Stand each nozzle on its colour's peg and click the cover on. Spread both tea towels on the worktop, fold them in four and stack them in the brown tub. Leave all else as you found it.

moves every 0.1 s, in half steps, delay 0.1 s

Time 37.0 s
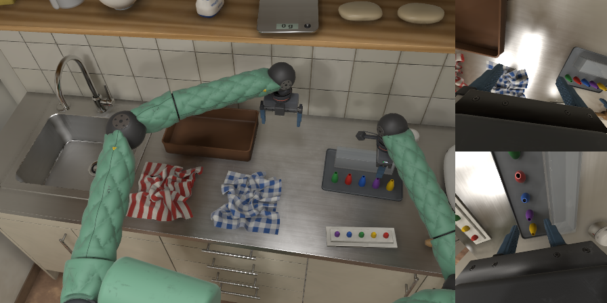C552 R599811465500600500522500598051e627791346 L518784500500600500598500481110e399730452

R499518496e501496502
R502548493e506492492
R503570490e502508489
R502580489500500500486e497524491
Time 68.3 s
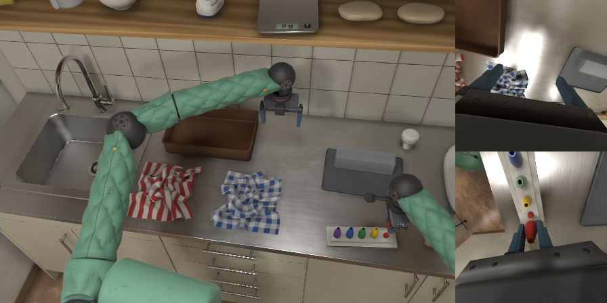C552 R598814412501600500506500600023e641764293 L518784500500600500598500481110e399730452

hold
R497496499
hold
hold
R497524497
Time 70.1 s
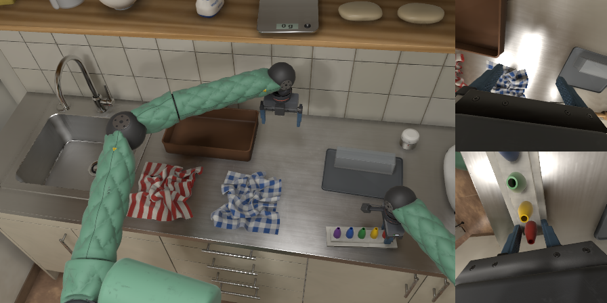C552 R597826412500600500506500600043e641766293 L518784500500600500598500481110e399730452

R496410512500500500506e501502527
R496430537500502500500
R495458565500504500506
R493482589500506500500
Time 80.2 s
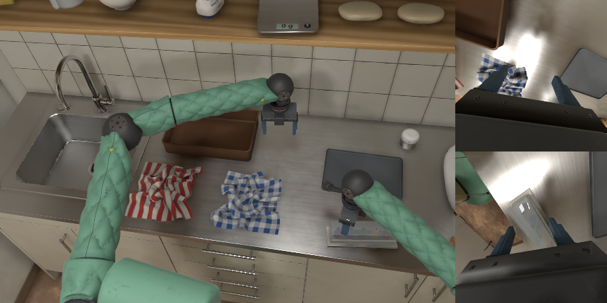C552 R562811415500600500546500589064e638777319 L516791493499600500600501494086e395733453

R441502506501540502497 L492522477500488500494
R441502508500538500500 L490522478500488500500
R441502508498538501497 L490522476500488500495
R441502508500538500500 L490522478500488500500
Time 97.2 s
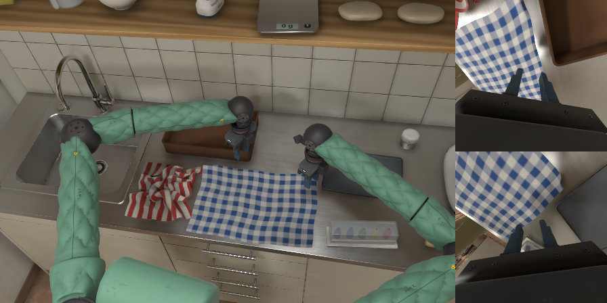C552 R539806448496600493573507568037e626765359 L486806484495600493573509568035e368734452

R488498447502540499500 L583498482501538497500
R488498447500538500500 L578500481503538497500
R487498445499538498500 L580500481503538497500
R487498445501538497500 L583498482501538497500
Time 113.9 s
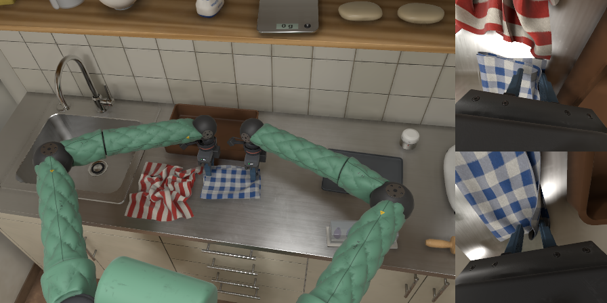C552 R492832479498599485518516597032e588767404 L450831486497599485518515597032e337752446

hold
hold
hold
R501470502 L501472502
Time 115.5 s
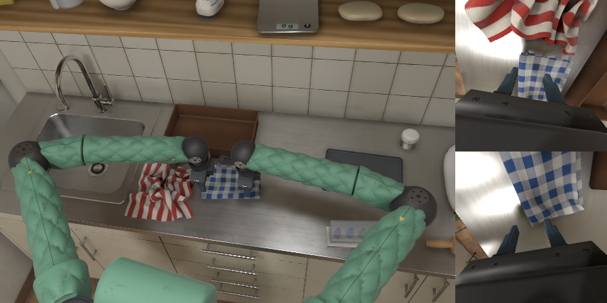C552 R487818455501600509518491598053e600760395 L448818463501600509518491598052e324742439

R500498494 L500498494
hold
hold
R505508509499490498500 L501508496500494500500
R510522522499482498500 L500520494502488499500
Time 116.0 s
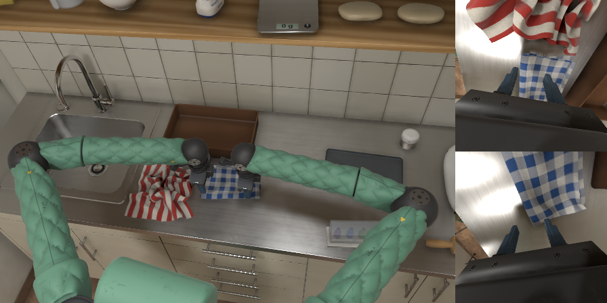C552 R487818455501600509518491598053e600760395 L448818462502600508518491598052e324743439

R513538525499478498500 L497538492502486499500
R512548521500482500500e493524505 L497548492500488500500
R506558511500488500500e493528505 L498558494500492500500
R503560503 L501560497
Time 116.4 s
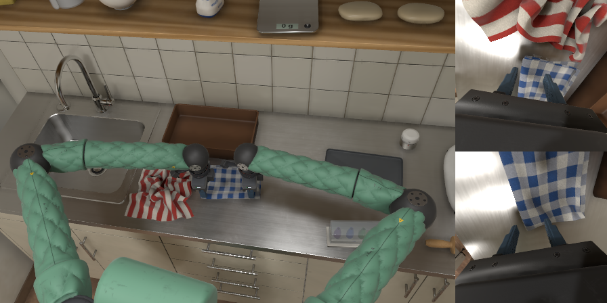C552 R489827460501600508504492600053e599764395 L447827461501600509509491599052e324748440

R501546497 L501546497
R499524498503500501485 L499526498500500500485
R499506496506500500500 L499506498506500500500
R499504496511500500468 L501504496511500500469
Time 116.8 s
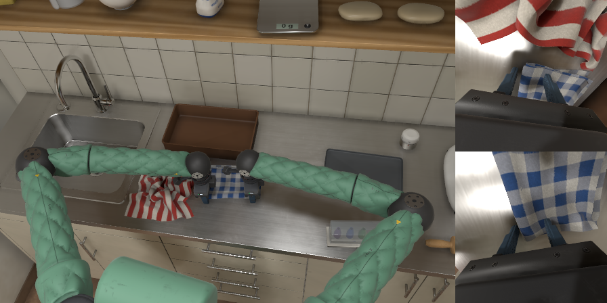C552 R490834460500600509502491600053e599767394 L447834461501600509508491599047e325751440

R499504498513500500500 L501504502515500499500
R501504504515502499490 L501504502514500497490
R501504502516502499490 L499504503515500499490
R501506502516500499490 L500504500515500499493e505502502
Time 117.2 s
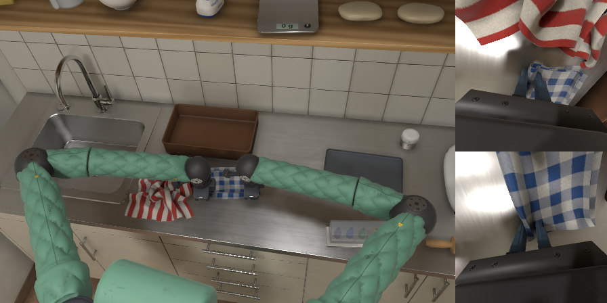C552 R490835460501598518503482598013e601768393 L447834461502598518508481598014e325751440

R501506502511500500493 L501506502510500499493
R501506502504500501494 L501506502506500500493
L499506504502500499494
hold
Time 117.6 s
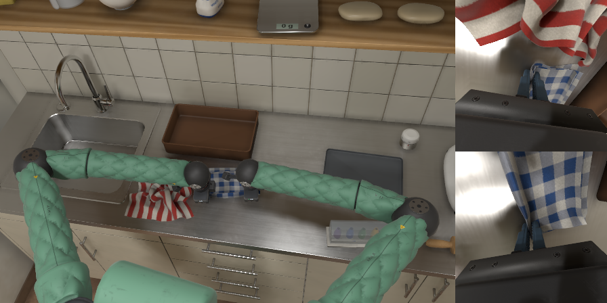C552 R490834460501597524502476597008e602768392 L448834461502597524508475597007e325751440

hold
hold
hold
hold
R498482507496500499500e491490510 L496480508494500502500
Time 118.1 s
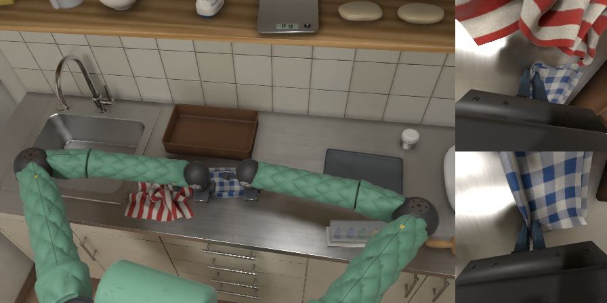C552 R490834460501597524503476597008e602768392 L448834461503597525507475597007e324751440

R493454517490502501500e483474519 L492452520490500501500
R490426525485502501500e474460528 L489424529485500501500
R488408527484502501500 L487408530484498501500
R488394527484502501500 L489392529484498501500
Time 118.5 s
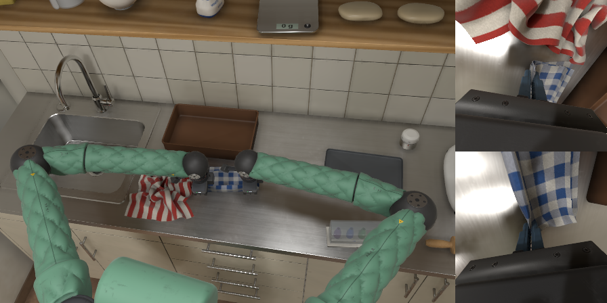C552 R488825464501599517503483599004e598761396 L446825466502599517508483598004e322744438

R488396527483502500500 L489396529484498501500
R488402532483502500500 L487402536484498501500e511466500
R483414538484504501500 L483414542484498501500e513468502
R478424546487506500500 L478424552488502502500
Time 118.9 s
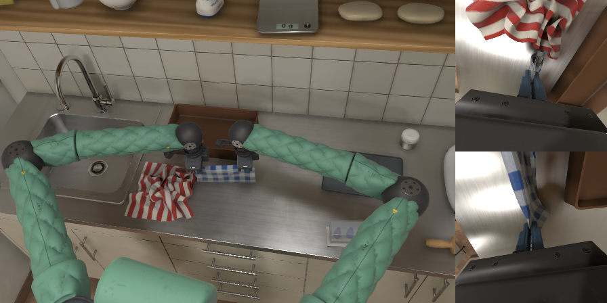C552 R485804471500600505505495600004e591752402 L443804473501600505506495600004e322736437

R469434551492506501500 L472434560492506503500
R463444557497508499500e434476546 L463444570496508501500
R459454563500510500500e431480545 L459454576498508501500
R453460567502510499500e422484549 L454458582500510500500
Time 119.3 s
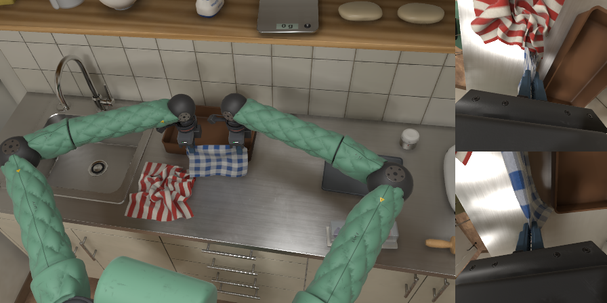C552 R479792483500600499510501599004e579745410 L437792487500600500510500599004e320732436

R452464570502510499500e417490548 L454462582503510501500
R457466564502508499500e422488542 L459466576503508501500
R465472552503508501500e433490534 L465472565503508501500
R480482533 L478480541
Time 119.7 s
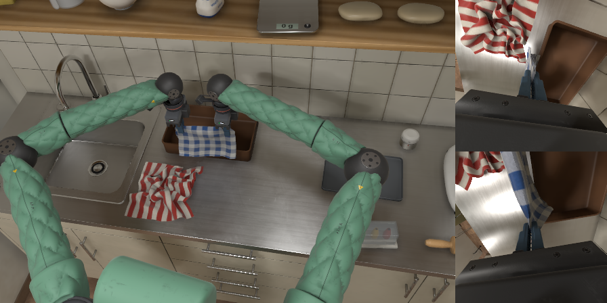C552 R469785497501600499517501599004e566741418 L428785503500600500516500599004e320731435

R489488517 L490486520
R498492505500502500500 L498492505500502500500
hold
hold
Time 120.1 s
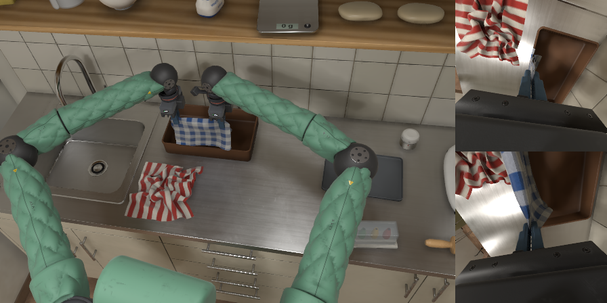C552 R466783501500600499519501598004e563740419 L425783508501600500519500598004e320731435

hold
hold
R503498497
hold
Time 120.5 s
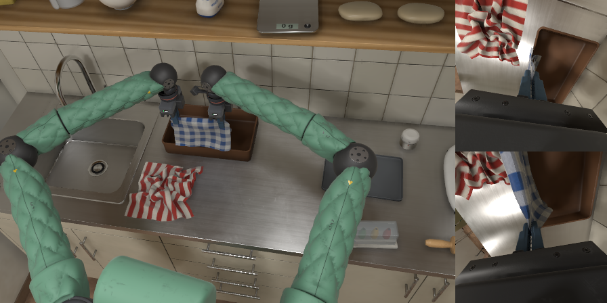C552 R466783501500600499519501598004e563740419 L425783508501600500519500598004e320731435

hold
hold
hold
hold
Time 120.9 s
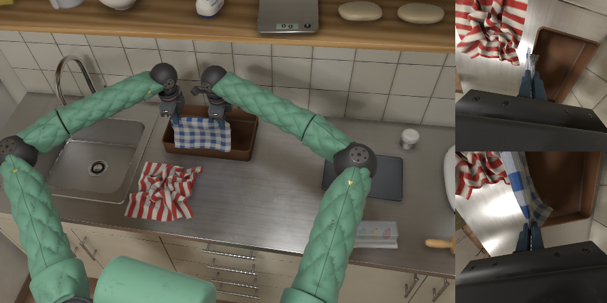C552 R466783501500600499519501598004e563741419 L425783508500600500519500598004e320731435

hold
hold
hold
hold
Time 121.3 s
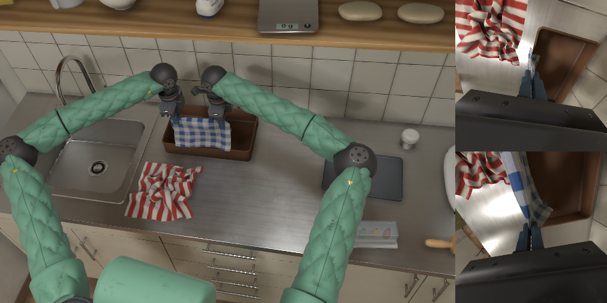C552 R466783501500600499519501598004e563741419 L425783508500600500519500598004e320731435

hold
hold
hold
hold
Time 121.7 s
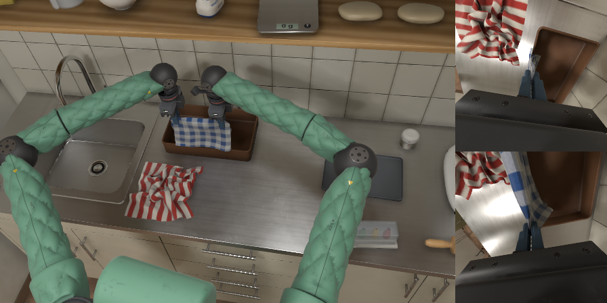C552 R466783501500600499519501598004e563741419 L425783508500600500519500598004e320731435

hold
hold
hold
hold
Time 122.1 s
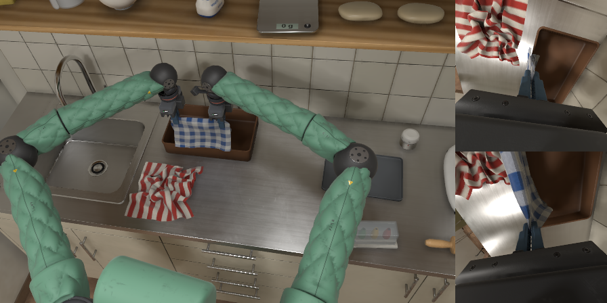C552 R466783501500600499519501598004e563741419 L425783508500600500519500598004e320731435

hold
hold
R507498527506498500500 L507500527506498500500
R513502561512498498500 L513502561511498500500
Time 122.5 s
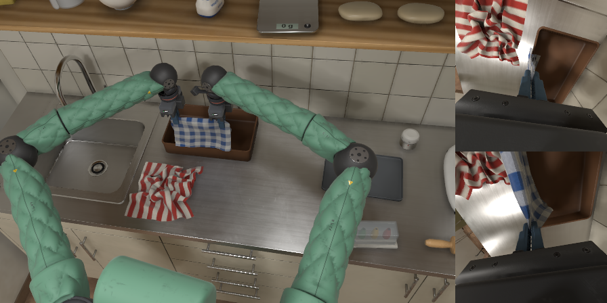C552 R466783501500600500519500598004e562741419 L425783508501600500519499598004e321731436

R519506591516498497500 L519506591515498499500
R522508605520498497500e448506522 L522508605518498498500e562512533
R522514607522498497500e448508522 L522516605520498497500e564514533
R522522600522498497500e447516523 L520524599520498497500
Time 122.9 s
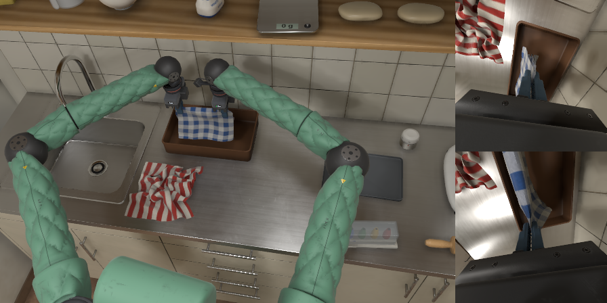C552 R470786520502599511517489598004e555741422 L428785528501599511517489598004e331733441

R520542588516500497500 L518542587518500498500
R518560576512500498500 L514560576514500497500
R514576565510500499500 L512574564510500499500
R510584547510500499500 L510584547508500499500
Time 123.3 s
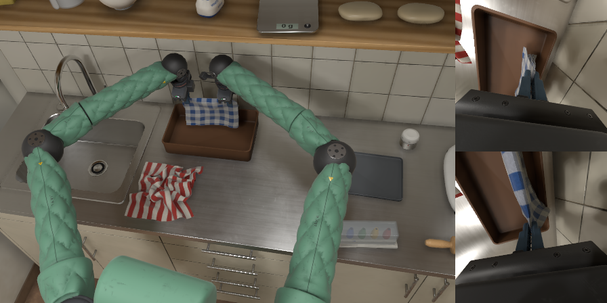C552 R473798540504598521516479596004e547747426 L432798547503598521516479596004e339739445

R505588507500500500500e470558512 L503586508500500500500
R497588467490500501500e486554507 L494586466490500501500
R492580435484500503500e500554500 L490580434484500503500
R489578421482500504500e506558498 L488578422482500504500
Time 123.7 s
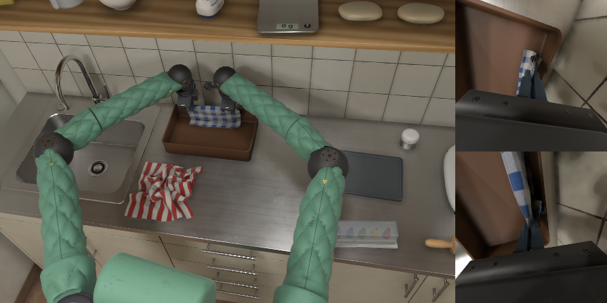C552 R473814539503598517517482597004e549756426 L432814546503598517516482597004e338747446

R489562426482500504500 L489560426482500504500
R491556431484500503500 L489556432482500504500
R492548441484500503500 L490548442484500503500
R494540453486500503538 L492538454485500501538
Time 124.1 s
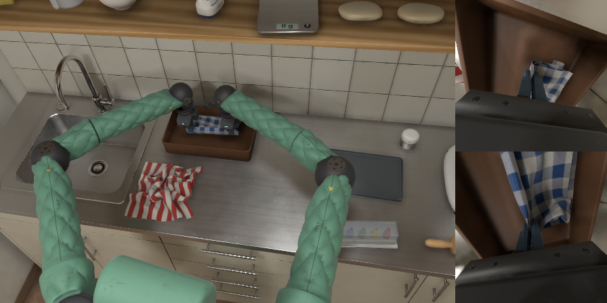C552 R471828524501600506517494598004e554764424 L429828531500600505516495599004e334752444

R497520473490500501500 L496520472
R500506487 L500506487496500501500
hold
R501496497
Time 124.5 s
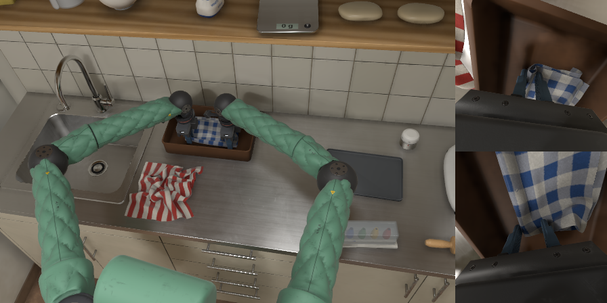C552 R470832519500600500517500599042e554766423 L428832526500600500516500599039e333754444

hold
hold
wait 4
R503496497
hold
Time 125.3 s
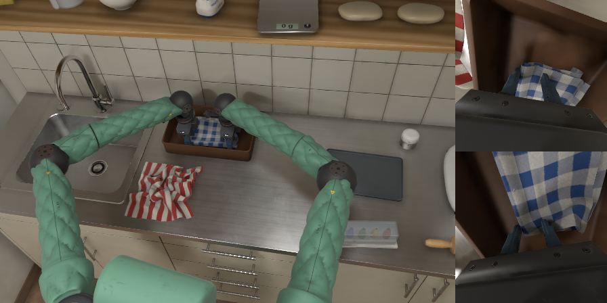C552 R470832519500600500517500599042e554766423 L428832527500600500516500599042e333754444

hold
hold
R501466497 L501466496
R501432497e484474508 L501432496e515476505
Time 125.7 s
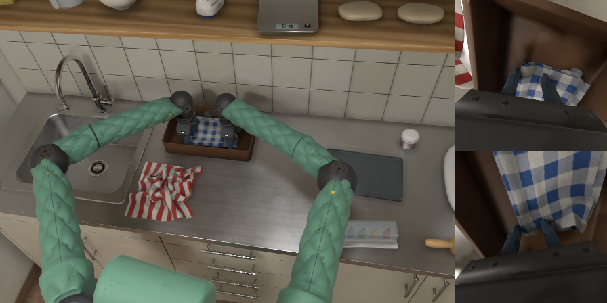C552 R470831519500600500517500599042e554765423 L428831526499600500516500599042e333753444

R501400497e486456507 L501400497e511462502
R500396494e484456508 L501392496e514464504
R487404486500504500500 L495404493500506500500e509472501
R472428476500512500500 L488428489500512500500
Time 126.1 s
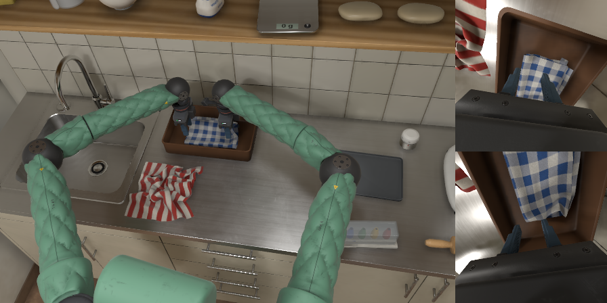C552 R469810518500600501518499598042e555754423 L428811526500600501518499598042e331744443

R450462460500524500500 L478460484500522500500
R435482448500532500500 L472482480500534500500
R426502439500536500500 L469500477500538500500
R425504437500538500500e466506512 L468504475500538500500
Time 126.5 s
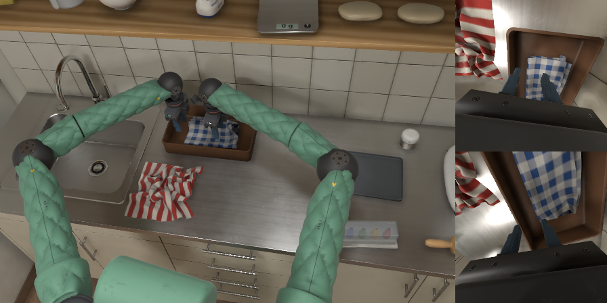C552 R455807507500600501541499591042e552753424 L421807522500600501541499591042e325742440

R423506436500538500500 L469506473500538500500e483514493
R420504435500538500500 L467506473500540500500e477510489
R422506434500538500500 L467502473500540500500
R424512433500538500500 L465510474500538500500
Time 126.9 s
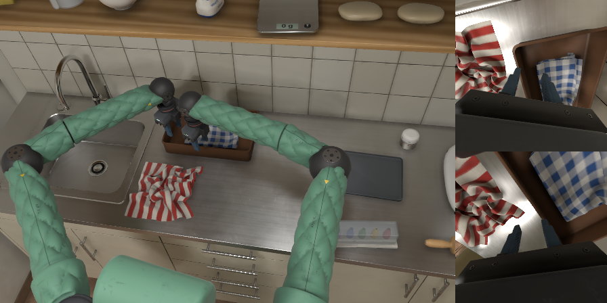C552 R440808496501600501562498579042e547751426 L415808518501600501562499578042e317743435

R421508437500538500500 L468508475500538500500
R423506438500538500500 L466508476500538500500
R420506435500538500500 L467506473500538500500
R422506434500538500500 L467506473499538498500
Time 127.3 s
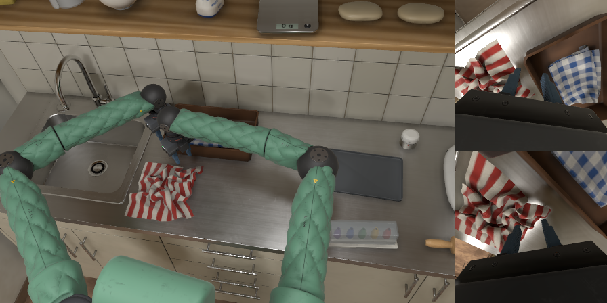C552 R424810483502600501581498559042e538754429 L408810513501600501581499558042e310745431

R419506433500538500500 L469506471499540498500
R422506434501538502500 L465506474500540500500
R422508434501538502500e436514512 L467504473500540500500
R422508434500538500500e432510511 L466504476500538500500
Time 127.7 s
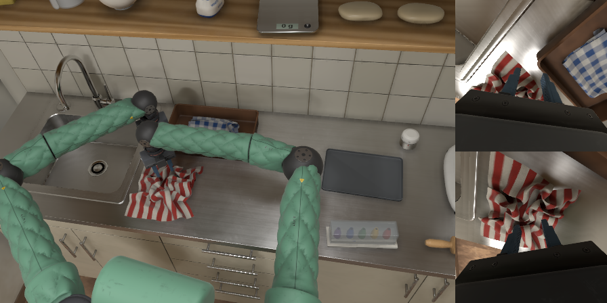C552 R405813468502600501595498532042e527755431 L400813507502600500596498530042e303747426

R420506435500538500500e427512509 L467506473500538500500e480506484
R421506437500538500500e427514509 L465506474500538500500
R420506435500538500500 L467506473500540500500
R423508436500538500500 L465506474500538500500
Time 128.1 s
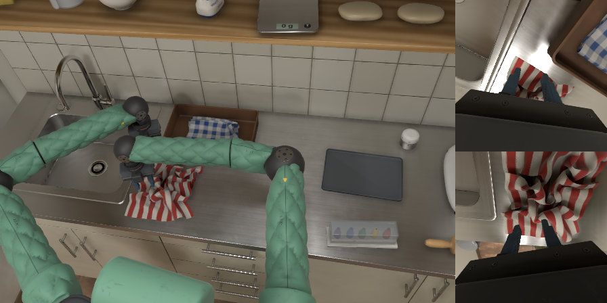C552 R389815455503600500600497505042e513756432 L393815502502600500600498502042e296748420

R431506442501534502500 L471506476500534500500
R442504450501528502500 L476504479500530500500
R461500467500520500500 L487502486500520500500
R478500480500512500500 L493498492500510500500
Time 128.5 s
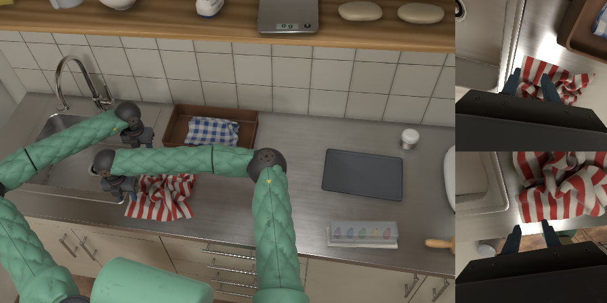C552 R378816447503600500599497488042e503758432 L388816499503600500599497485042e292750416

R495498491
L501496497501502502500
R501496497
L501496496500500500500
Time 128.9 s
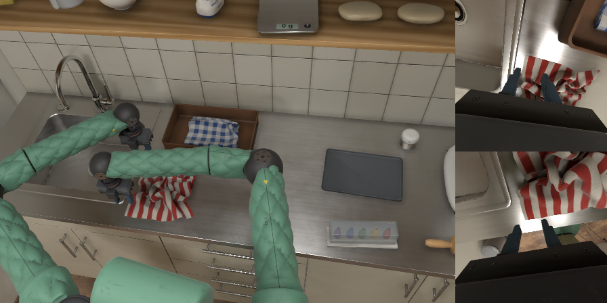C552 R377816446502600500599498486042e502758432 L388816499502600500598498483042e292750416

hold
hold
R501520497 L501520497
R499544498e491526499 L502546499
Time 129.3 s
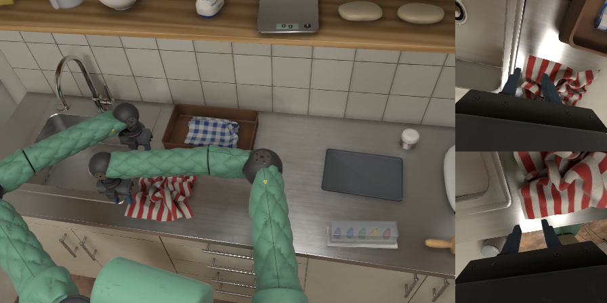C552 R377817446502600500599498486042e501759432 L387817499503600500599497483042e291750416

R499560498 L502560499e513524514
R497556499500498500500 L502558499e510518511
R497554499 L499554498500500500500
R499554496 L499554496
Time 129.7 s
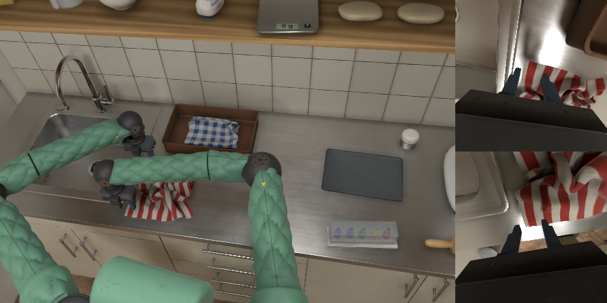C552 R376832447503600500599497487042e500764432 L387832499502600499599497483042e292754417

R499538498 L501536497
R501520497500500500489 L501520497500500500489
hold
R501504497500500500487 L501506497500500500479
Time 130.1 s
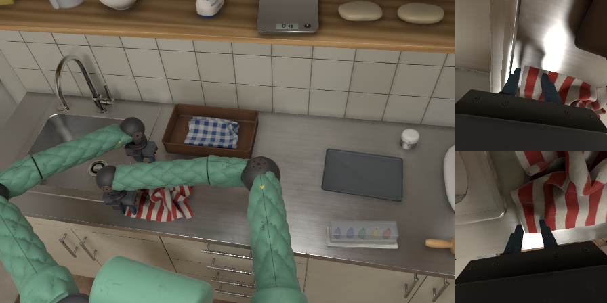C552 R376835446503600500599497487031e499767432 L387835499503600499598497483041e293756417

R500504500499500498500 L501506497499500498500
R500504500499500498490 L497506499499500498490
R500504500499500498490 L497506499499500496490
R502504499501500496494 L497506499499500496494
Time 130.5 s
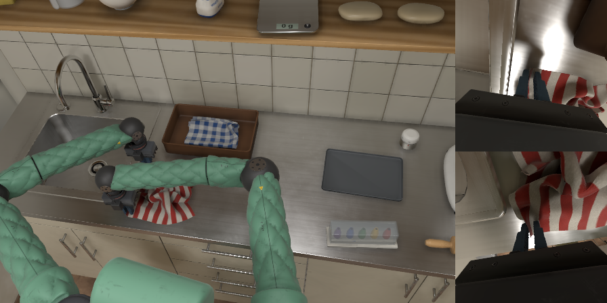C552 R376835447504600499599495487011e498767432 L387835499505600499598495483012e292756417

R502504499501500496494 L499506496499498498494
R502504499500500500494 L499506496500498500494
hold
hold
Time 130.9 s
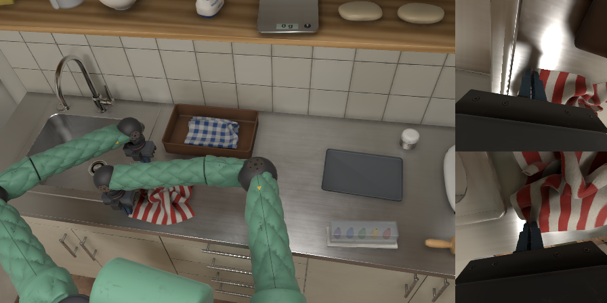C552 R376835447506600499599494487003e497767432 L387835499507600499598493483004e291757416

hold
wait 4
R524488485500492500500 L501488496499492503500
R547468471501482502500 L498468494499482503500
R566446460501476502500 L497446492499474504500
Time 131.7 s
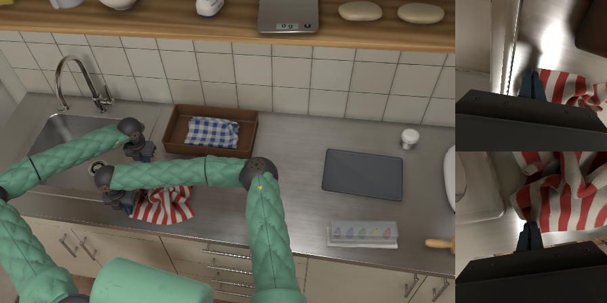C552 R379834445506600499599494491003e503766432 L387834499506600499599494487003e291756416

R576430452501472504500 L497430491499470504500
R582426448499468504500e546488499 L495424491499468504500e500476500
R581428448499468503500e583468494 L492428490499466504500e503476501
R580432451499468503500e580462491 L493430492499466504500e503478501
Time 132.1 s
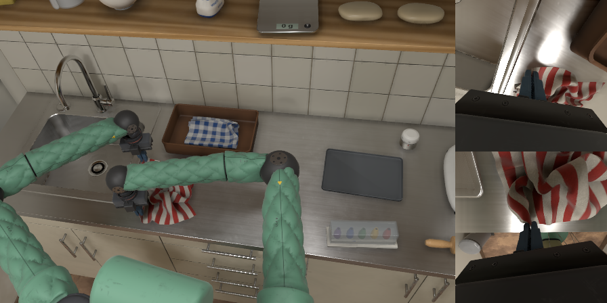C552 R394821436504600500599496511003e520759432 L386821498503600500600497509003e290751414

R582430455499468503500e583464488 L494434489499466503500e503482501
R582432455497468503500e581478484 L498434482499466503500e499482498
R585434458497470503500 L501434472499466504500e496482495
R589434458499468503500 L507434459499468504500e496484495
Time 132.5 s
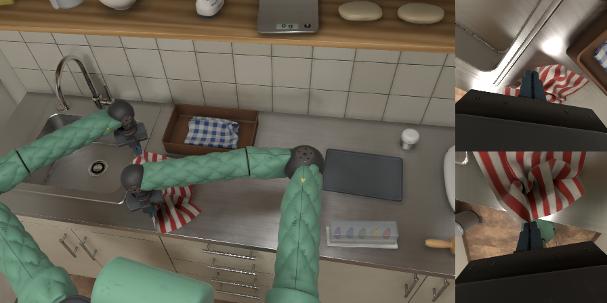C552 R410808428501600500594499533003e538752428 L384808495501600500594499533003e288746412

R591434462500468500500 L511436452501468502500e495484493
R592436466499468498500 L514438442500468500500e495484491
R593440468497470499500 L516438435500470500500
R596440471497468499500 L519440426498470501500
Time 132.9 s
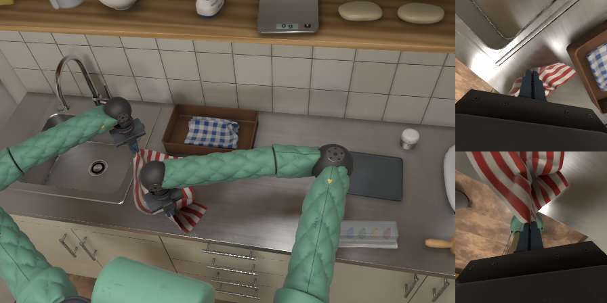C552 R429795421500600501585500553003e556746422 L386795485500600500584500554003e285742408

R596442473499468498500 L522442418498470501500
R599440474500468500500 L525442415500468500500
R597440475500470500500 L525442413500470500500e497480491
R599442474499470498500 L525444413498470501500e497480492
